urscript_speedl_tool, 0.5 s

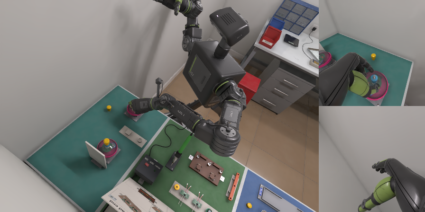R 79 288 729, -40 -5 -92, -82 -43 38, 96, tips 15 -12 123, 21 106 124, 4 106 125, -13 107 122, -28 104 102. L 16 757 575, -16 82 54, 96 0 29, 20, tips 15 -23 125, 15 -71 125, 6 -44 73, -10 -41 64, -22 -40 58. Base. Camera 856, 15 79 60, 98 -19 0

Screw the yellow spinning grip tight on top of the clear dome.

speedl(in_tool([0.000, 0.000, -0.001, 0.00, 0.00, 0.00]), a=5) # right
rq_move(0) # right
set_thumb([0.000, 0.000, 0.000]) # right
set_index([0.000, 0.000, 0.000]) # right
set_middle([0.000, 0.000, 0.000]) # right
set_ring([0.000, 0.000, 0.000]) # right
set_little([0.000, 0.000, 0.000]) # right
speedl(in_tool([0.043, 0.000, -0.058, 0.00, 0.00, 0.00]), a=5) # left
rq_move(204) # left
set_thumb([0.000, 0.000, 0.000]) # left
set_index([0.000, 0.000, 0.000]) # left
set_middle([0.000, 0.000, 0.000]) # left
set_ring([0.000, 0.000, 0.000]) # left
set_little([0.001, 0.003, 0.004]) # left
set_base([0.000, 0.000, 0.000])
